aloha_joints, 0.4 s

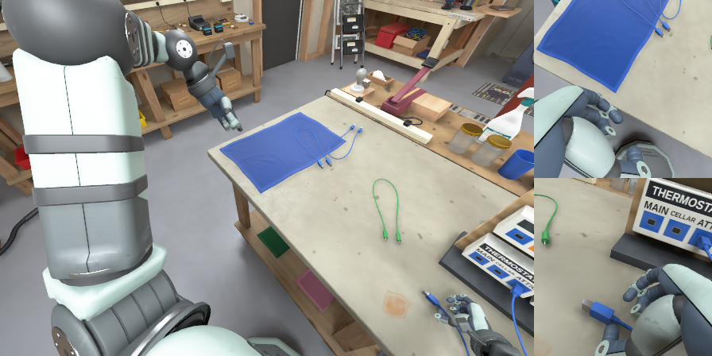R joints 103 65 24 115 -14 30 -35, 473 -272 28, 24 51 -82, 91 -41 0, 20, tips 13 17 91, 14 62 91, 5 37 62, -8 34 55. L joints 151 15 -44 86 -68 -52 69, 461 329 351, -20 -80 -57, -58 -38 72, 19, tips 14 -17 90, 14 -62 91, 5 -36 63, -8 -34 56. Torso joints 830. Base. Head 32 49. Camera 121 41 681, 56 35 -75, 53 -85 0
[2.637, 0.262, -0.766, 1.509, -1.183, -0.901, 1.210, 0.24, 0.014, -0.017, 0.090, 0.014, -0.062, 0.091, 0.005, -0.036, 0.063, -0.008, -0.034, 0.056, 1.806, 1.136, 0.417, 2.016, -0.238, 0.525, -0.616, 0.25, 0.013, 0.017, 0.091, 0.014, 0.062, 0.091, 0.005, 0.037, 0.062, -0.008, 0.034, 0.055, 0.830, 0.000, 0.000, 0.000, 0.560, 0.850]

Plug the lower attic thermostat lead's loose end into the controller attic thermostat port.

[2.637, 0.262, -0.766, 1.509, -1.183, -0.901, 1.210, 0.24, 0.014, -0.017, 0.090, 0.014, -0.062, 0.091, 0.005, -0.036, 0.063, -0.008, -0.034, 0.056, 1.795, 1.129, 0.418, 2.007, -0.246, 0.521, -0.612, 0.25, 0.013, 0.017, 0.091, 0.014, 0.061, 0.091, 0.006, 0.037, 0.062, -0.008, 0.034, 0.056, 0.830, 0.000, 0.000, 0.000, 0.557, 0.850]
